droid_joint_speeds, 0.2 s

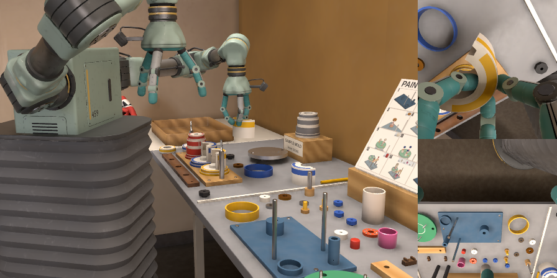R joints 117 41 -78 122 -103 130 130, 342 -170 370, 0 0 -100, 0 100 0, 142, tips 0 -82 147, 71 41 147, -71 41 147. L joints 91 67 -78 117 -129 126 -61, 413 353 217, 1 0 -100, 39 -92 0, 19, tips 0 17 146, 16 -9 147, -15 -8 145. Torso joints 383. Base. Camera 646 -1087 473, -22 95 -21, 98 22 -2

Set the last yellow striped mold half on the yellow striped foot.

[0.00, 0.00, -0.01, -0.01, 0.00, 0.00, -0.01, 0.00, 0.000, 0.000, 0.000, 0.000, 0.000, 0.000, 0.000, 0.000, 0.000, 0.18, 0.64, -0.02, 0.59, 0.16, 0.09, -0.78, 0.97, 0.000, 0.000, 0.000, 0.000, 0.000, 0.000, 0.003, -0.008, 0.003, 0.000, 0.000, 0.000, 0.00]
